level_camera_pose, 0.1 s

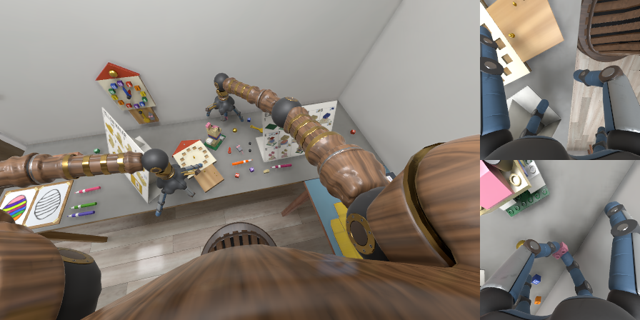R -98 795 777, -3 99 11, 17 -11 98, 11, tips 0 -14 179, 116 0 177, 0 16 178, -116 0 177. L -282 755 264, 0 100 0, 84 0 -55, 80, tips 0 49 179, 143 0 160, 0 -50 179, -146 0 158. Base. Camera 857, 0 87 49, 100 0 0
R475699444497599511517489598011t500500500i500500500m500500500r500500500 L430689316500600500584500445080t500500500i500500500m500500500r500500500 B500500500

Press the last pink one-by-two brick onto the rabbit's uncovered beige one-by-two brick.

R475692441497600509504491600000t500508496m500489494 L429689316500600500584500445079i504500496
